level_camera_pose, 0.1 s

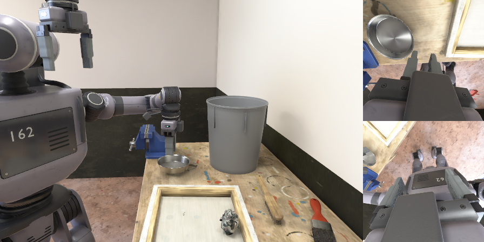R -270 33 632, 0 100 0, -53 0 -85, 94. L -41 363 898, -1 100 0, -19 0 -98, 28. Camera 494, 0 27 96, 100 0 0
R432508408500600500447500415094 L490591475499600500481500402028

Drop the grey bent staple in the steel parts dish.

L493594461499600500485500401028
